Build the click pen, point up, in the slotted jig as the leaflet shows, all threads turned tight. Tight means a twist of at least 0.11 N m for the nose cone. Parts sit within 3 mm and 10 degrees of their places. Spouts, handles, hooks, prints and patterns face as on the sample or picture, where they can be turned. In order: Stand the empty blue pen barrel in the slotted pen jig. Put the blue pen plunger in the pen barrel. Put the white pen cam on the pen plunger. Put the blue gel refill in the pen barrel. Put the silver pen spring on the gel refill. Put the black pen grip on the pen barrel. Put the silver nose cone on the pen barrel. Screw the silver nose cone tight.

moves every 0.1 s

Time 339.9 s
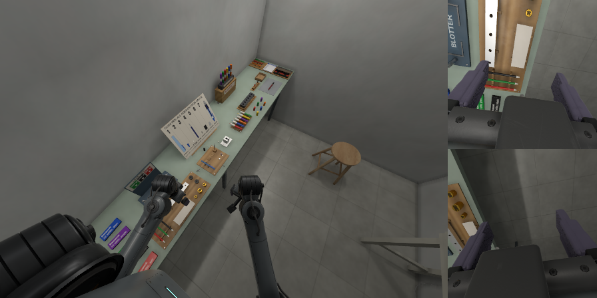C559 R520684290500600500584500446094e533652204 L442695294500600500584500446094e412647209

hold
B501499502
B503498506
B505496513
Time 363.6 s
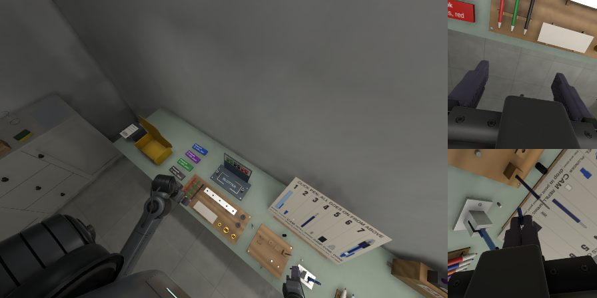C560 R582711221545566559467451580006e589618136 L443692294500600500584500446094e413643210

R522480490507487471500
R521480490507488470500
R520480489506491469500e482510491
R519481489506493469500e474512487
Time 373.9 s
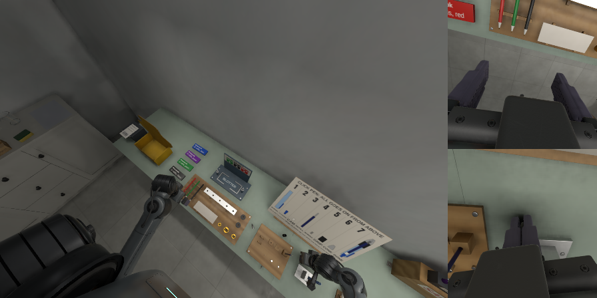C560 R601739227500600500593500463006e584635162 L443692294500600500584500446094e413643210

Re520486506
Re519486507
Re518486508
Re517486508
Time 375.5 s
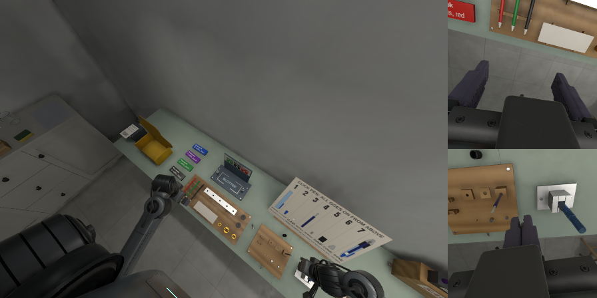C560 R587708222500600500586500448006e604612155 L443692294500600500584500446094e413643210

R529475475500507500500
R528481478500505500500
R521487485500503500500
R515492490500502500500
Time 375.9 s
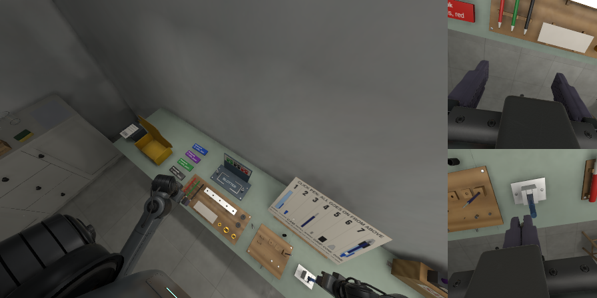C560 R598699213500600501581500442006e607598146 L443692294500600500584500446094e413643210

R509496494
R505497496499501500500
R503498498
R502499499
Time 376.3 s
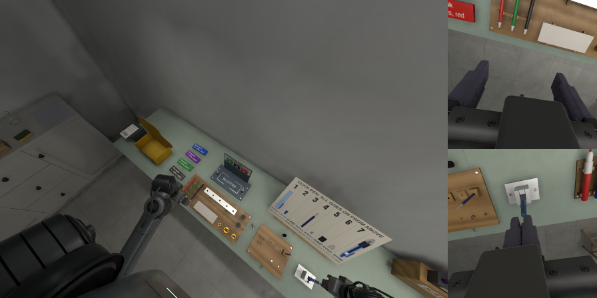C560 R601697211500600500580500440006e608596145 L443692294500600500584500446094e413643210

hold
hold
hold
R500506500
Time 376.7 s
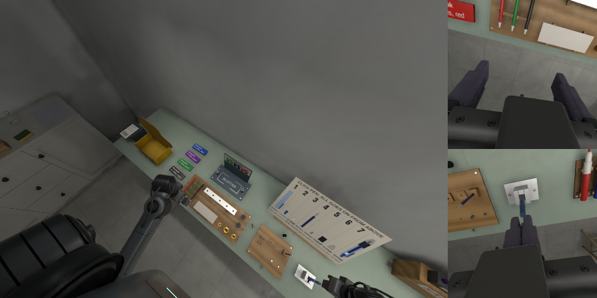C560 R601697211500600500580500440006e608596145 L443692294500600500584500446094e413643210

R500512499
R499513499
R499512500
R500510501
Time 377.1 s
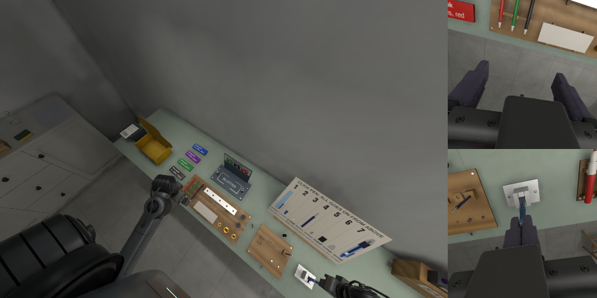C560 R601703211500600500580500440006e607599145 L443692294500600500584500446094e413643210

R500507500
R501505500
R500504500
R499503500
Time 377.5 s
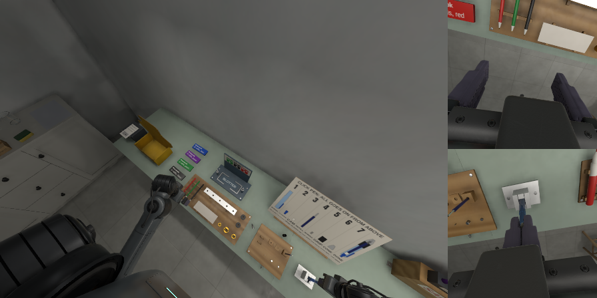C560 R601705211500600500580500440006e606600146 L443692294500600500584500446094e413643210

R500502500
hold
R500500500
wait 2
R500500500500500500510
hold
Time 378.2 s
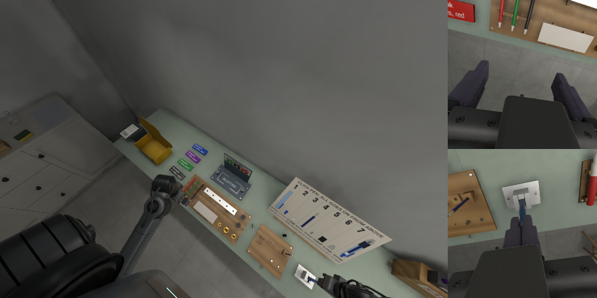C560 R601705211500600500580500440006e606600146 L443692294500600500584500446094e413643210

hold
hold
hold
hold
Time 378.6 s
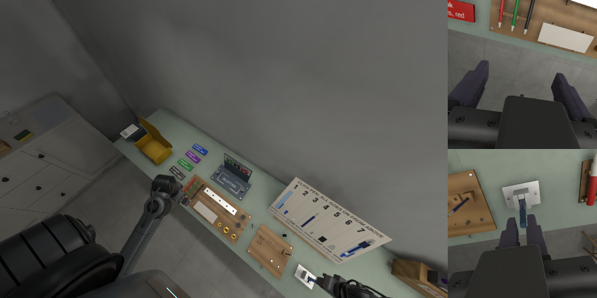C560 R601705211500600500580500440016e606600146 L443692294500600500584500446094e413643210

hold
hold
R499493501
R496487504
R488490514
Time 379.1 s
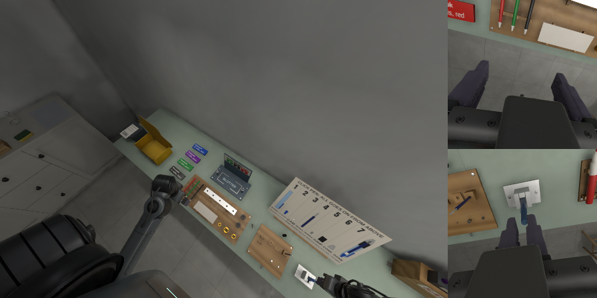C560 R600702211500600500580500440016e607599146 L443692294500600500584500446094e413643210

R479497525500500500504e499518518
R472504532
R470508534
R470510532
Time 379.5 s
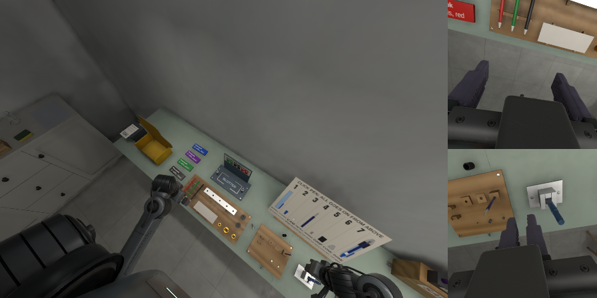C560 R589703224500600500580500440017e605610156 L443692294500600500584500446094e413643210

R473509530e494522531
R480506523e499511527
R488504515e502503519
R494502507e502500510
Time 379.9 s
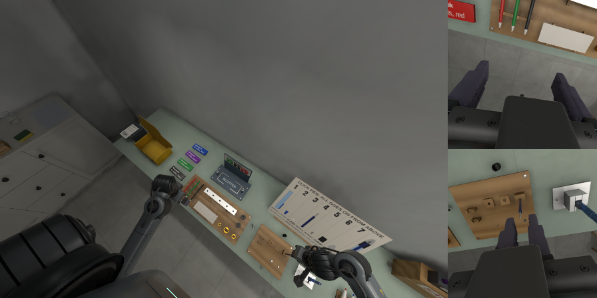C560 R580706234501600500580500440020e603616168 L443692294500600500584500446094e413643210

hold
hold
R500500500
R500502500
R500508500
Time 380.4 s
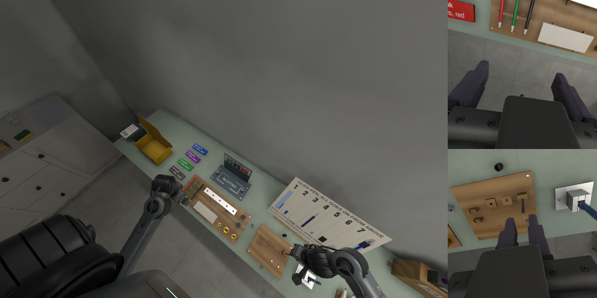C560 R579707235500600500580500440020e603617169 L443692294500600500584500446094e413643210

R500515499
R500521499
R500523499
R500519500
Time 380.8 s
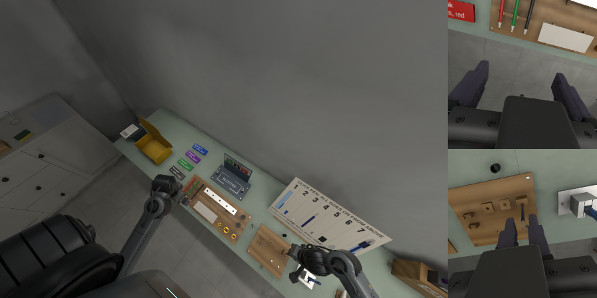C560 R580715234500600500580499440020e601619169 L443692294500600500584500446094e413643210

R500514500
R500509500
R500505500
R500502500
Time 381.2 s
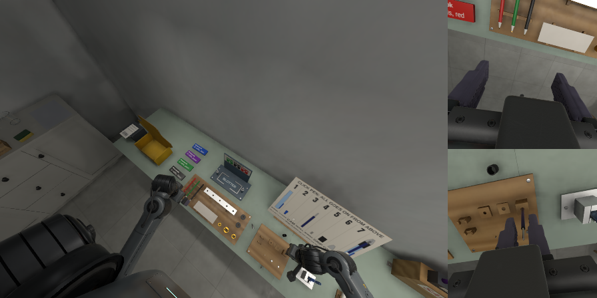C560 R579719234500600500580500440020e600621169 L443692294500600500584500446094e413643210

R500501500
hold
hold
R500500500500500501486
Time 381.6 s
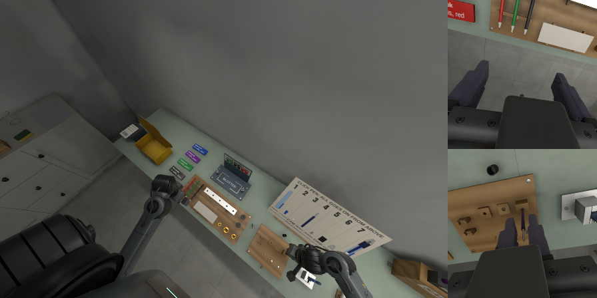C560 R579720234500600500580500440020e600621169 L443692294500600500584500446094e413643210

hold
R501500500
hold
hold
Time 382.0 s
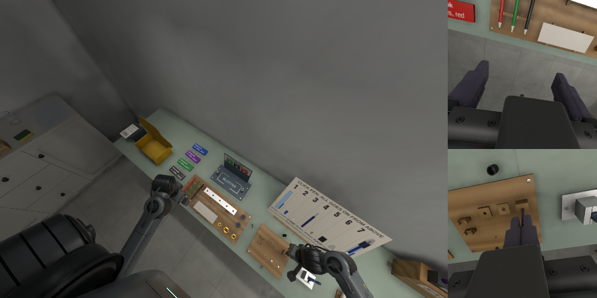C560 R580720234499600500580500440005e600621169 L443692294500600500584500446094e413643210

hold
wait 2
R500492500
R500483500
R501475499
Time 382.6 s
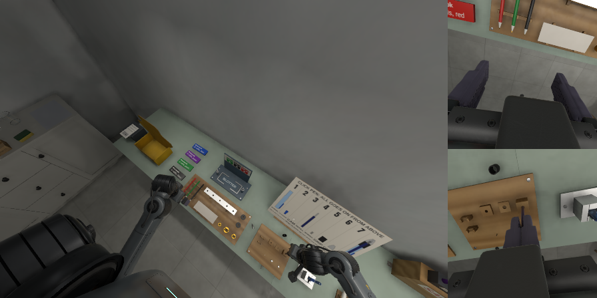C560 R580716234500600500580500440005e601620168 L443691294500600500584500446094e413643210

R502471497
R509468490
R516468483
R521468477
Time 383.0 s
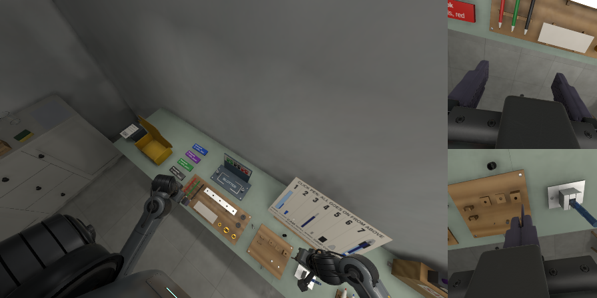C560 R583703230500600500580500440005e605612163 L443692294500600500584500446094e413643210

R523469474
R524469473
R524469473
R522472476
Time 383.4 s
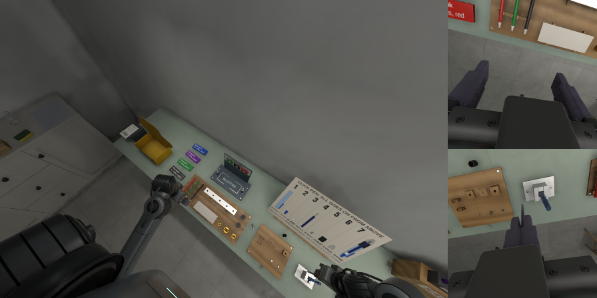C560 R594689219500600500580500440005e610597151 L443692294500600500584500446094e413643210

R518476480
R512483485
R508489490
R505494495
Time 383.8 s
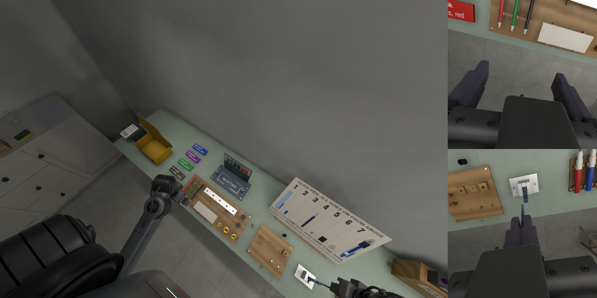C560 R600681212500600500580500440005e611586144 L443692294500600500584500446094e413643210

R503496497
R502498498
hold
R501500500
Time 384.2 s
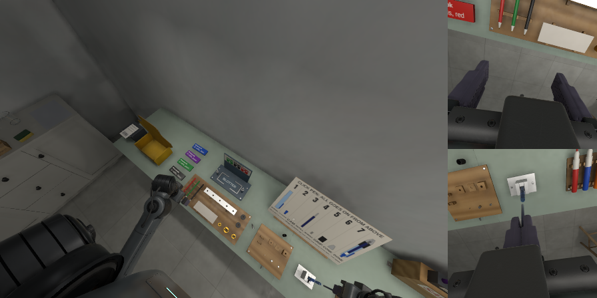C560 R601679211499600500580500440005e611584144 L443692294500600500584500446094e413643210

hold
hold
R500506500
R500512500
R500513500
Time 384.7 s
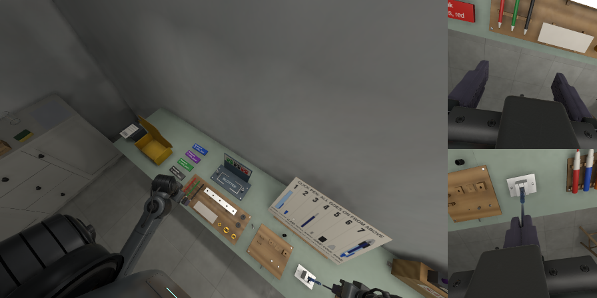C560 R601682211499600500580500440005e610585144 L443692294500600500584500446094e413643210

R500511500
R500510499
R499509499
R500511500
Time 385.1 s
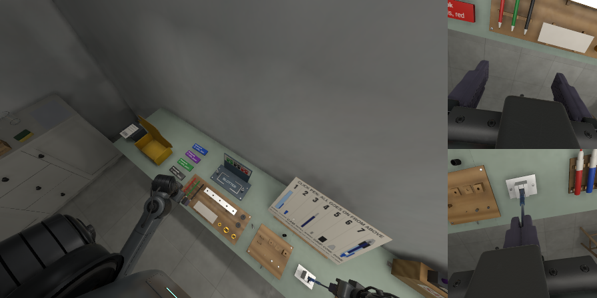C560 R601687211499600500580500440005e610588144 L443692294500600500584500446094e413643210

R500516501
R500520500
R500523500
R500524500
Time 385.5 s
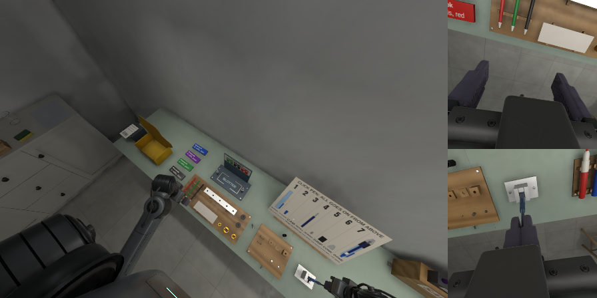C560 R601695211499600500580500440005e609592146 L443692294500600500584500446094e413643210

R499524500
R500522500
R501517500
R500510500
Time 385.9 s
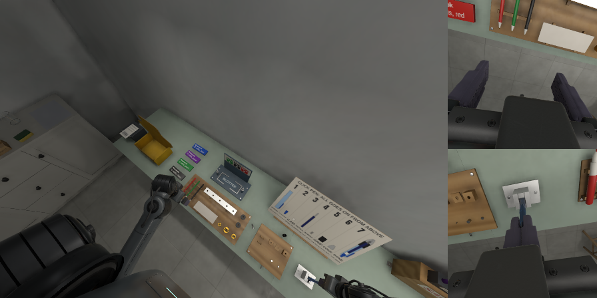C560 R601704211499600500580500440005e608598147 L443691294500600500584500446094e413643210

hold
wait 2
R500499500500500500511
hold
hold
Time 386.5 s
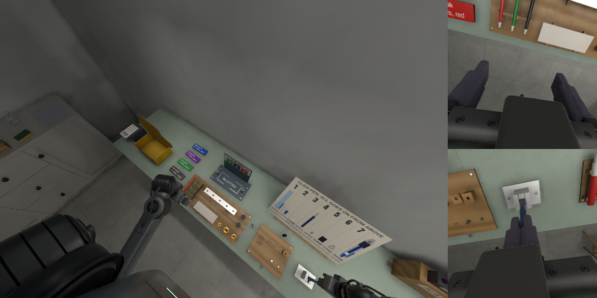C560 R601705211500600500580500440005e608598147 L443692294500600500584500446094e413643210

hold
hold
hold
hold
hold
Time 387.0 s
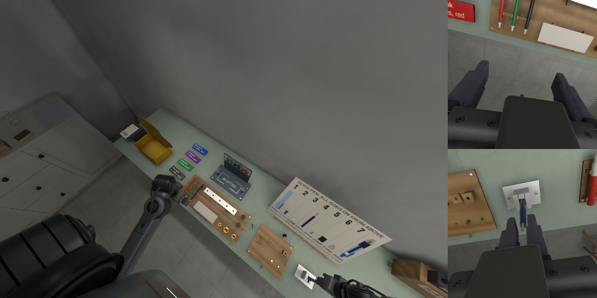C560 R601705211500600500580500440016e608598147 L443692294500600500584500446094e413643210

R500491500
R499483500500499500500
R494482501500490500500
R486489501500478500504
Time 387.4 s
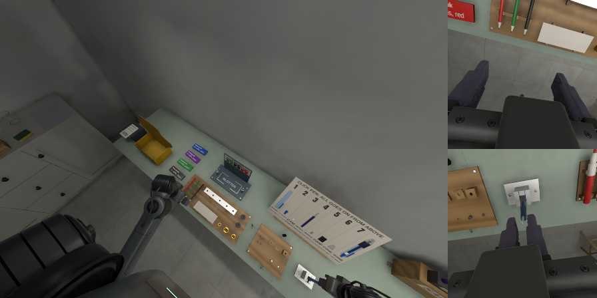C560 R600700211500600500584500445016e609595146 L443692294500600500584500446094e413643210

R479501502500467500500e501502505
R474512502500460500500
R471516503500457500500
R471517503500456500500
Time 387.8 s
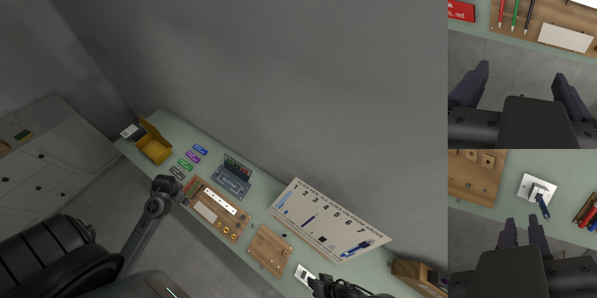C560 R589703212500600500600500499020e608599149 L443692294500600500584500446094e413643210

R472517503500455500500
R472517502500455500500
R472517502500456500500
R472517503500456500500
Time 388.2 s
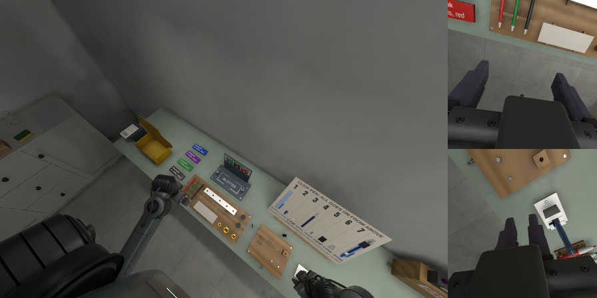C560 R577710213500600499578500562020e606607153 L443692294500600500584500446094e413643210

R472517503500456500500
R472517503500456500500
R472517502500456500500
R472516503501456500500e495513515
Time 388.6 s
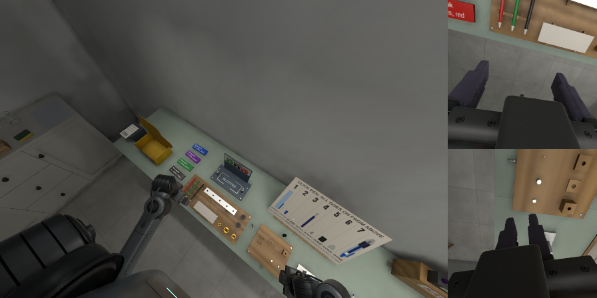C560 R564718214500600499523501597020e603614158 L443692294500600500584500446094e413643210

R472516503501455500500
R472517503500455500500
R471517502500456500500
R473516502500458500500
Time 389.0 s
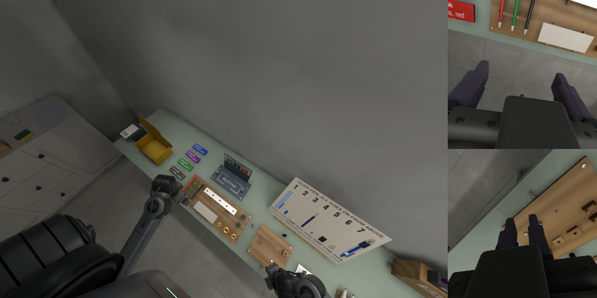C560 R552726215500600500457500590020e600621165 L443692294500600500584500446094e413643210

R478513502500465500500
R484509502500474500500
R492504501500486500500
hold
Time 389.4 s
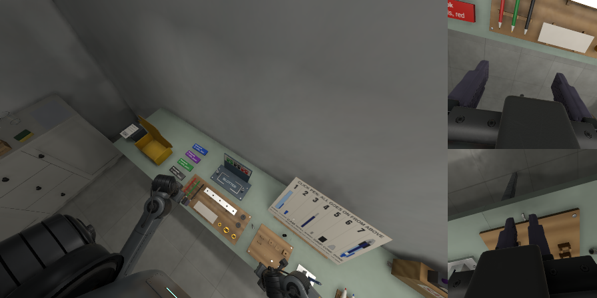C560 R545730216501600500425500566020e598624171 L443692294500600500584500446094e413643210

R500500499
hold
R500501500
R501507500500498501500
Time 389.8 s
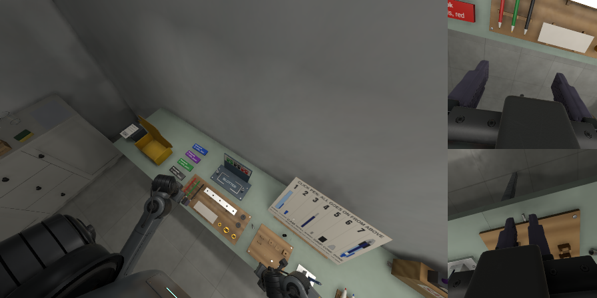C560 R545730216500600500425500566020e598624171 L443692294500600500584500446094e413643210

R501514500500496501500
R500519500500495500500
R500520499500495500500
R501516499
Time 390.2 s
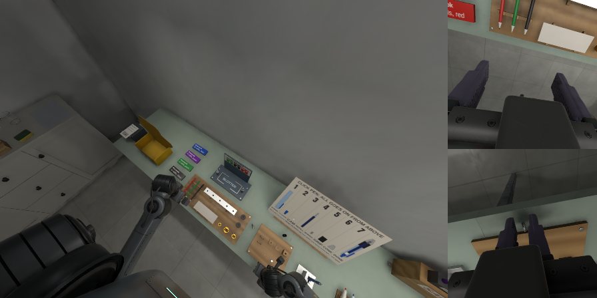C560 R545738215500600500420500560020e596626172 L443692294500600500584500446094e413643210

R501511500
R500507500
R499504500
R500502500
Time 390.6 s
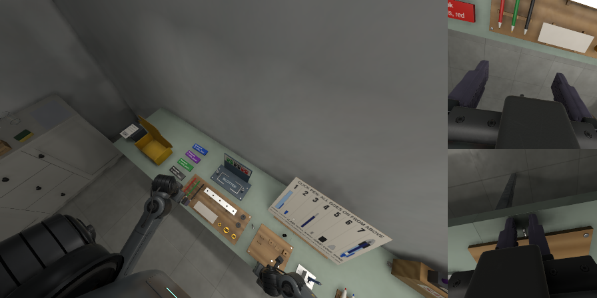C560 R545741215500600500420500560020e595627173 L443692294500600500584500446094e413643210

hold
hold
R500500500500500500486
hold
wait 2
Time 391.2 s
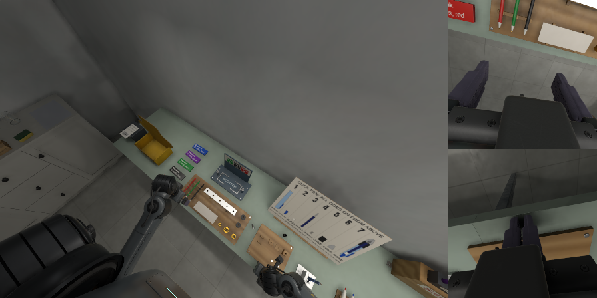C560 R545741215500600500420500560005e595627173 L443692294500600500584500446094e413643210

hold
hold
R501491500
R502482500501501500500
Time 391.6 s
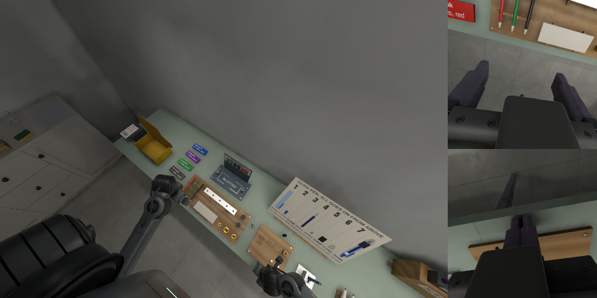C560 R545740215500600500420500560005e595627173 L443692294500600500584500446094e413643210

R507478500505508500500
R511478499510516501500
R517481498514523501500
R521484499517528502500
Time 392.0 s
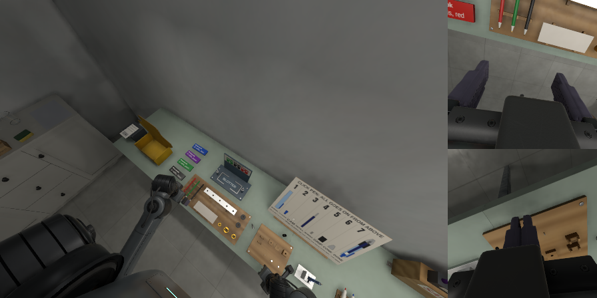C560 R550731215500599513435490576005e600619162 L443692294500600500584500446094e413643210

R522485500519530504500
R523485500520529507500
R523484500520529508500
R524484499520529509500
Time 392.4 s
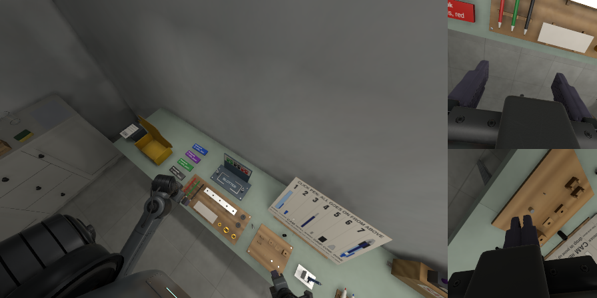C560 R559724215503592539476463590005e602609147 L443692294500600500584500446094e413643210

R523484499521527511500
R523483499521525514500
R523483499521524516500e500490489
R523483498520524516500
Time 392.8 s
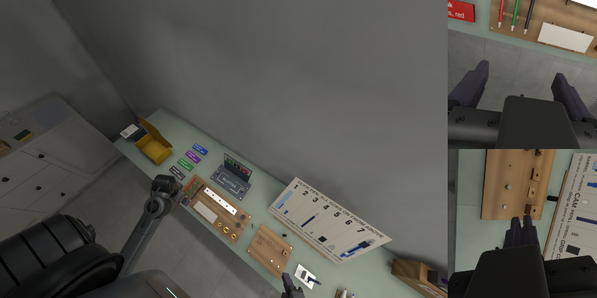C560 R569716215506577564520437575005e602604140 L443692294500600500584500446094e413643210

R523483498520522518500
R521483498521520521500
R522482498521518522500
R522482497521517522500
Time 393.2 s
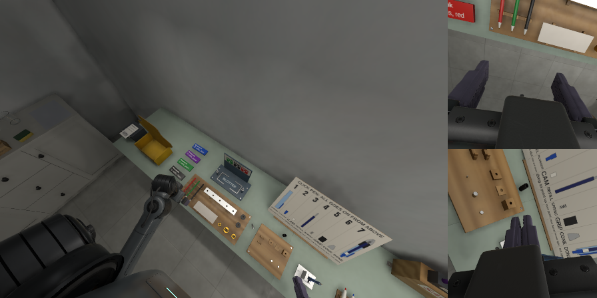C560 R579708214508556582560431541005e600602136 L443691294500600500584500446094e413643210

R522482497521515524500
R521482497521513525500
R522482497522511526500
R522482497522510527500
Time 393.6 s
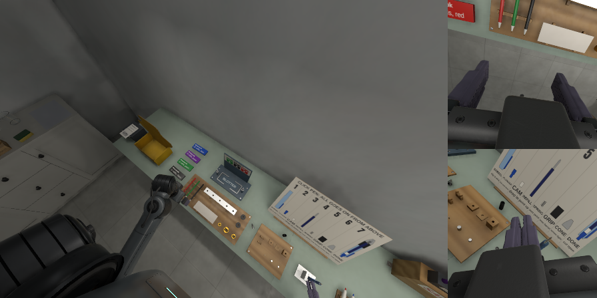C560 R589700212510531595587452507005e597607135 L443691294500600500584500446094e413643210

R521482497521507527500
R520482496520505526500e481519494
R516486496516503521500e480517492
R512491496511503515500e483513493
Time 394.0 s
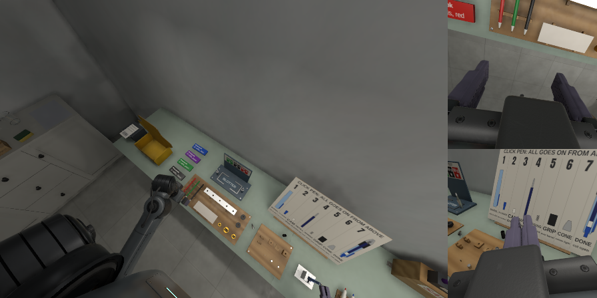C560 R597693211510507599599488491005e589614132 L443691294500600500584500446094e413643210

R508494499507502509500e488509495
R505496500505501506500e492506497
R503498500e494504497
R502499500501501502500e496501497
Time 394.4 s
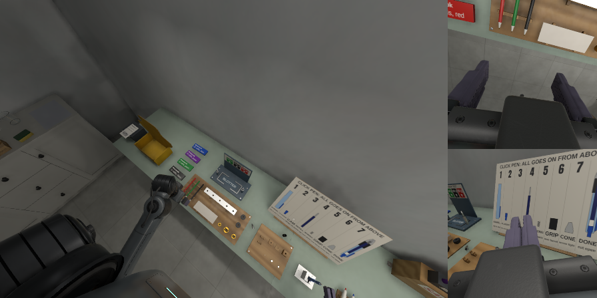C560 R600691210512500599599499488005e585617130 L443691294500600500584500446094e413643210

hold
R500500500500500500500
hold
hold
R499506501500500499500
